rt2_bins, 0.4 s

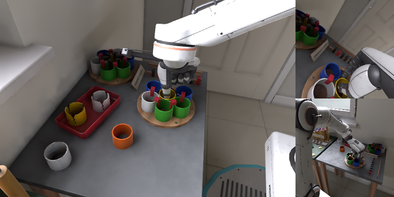R 547 -53 47, -1 -5 -100, 11 -99 5, 2, tips 21 49 176, 22 85 179, 9 59 100, -14 58 91, -30 55 80. Base. Camera 432 476 493, 25 -70 -67, -93 -37 5

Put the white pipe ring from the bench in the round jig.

0 128 128 147 128 128 137 251 128 128 128 128 128 128 128 129 129 128 127 130 128 128 129 128 128 128
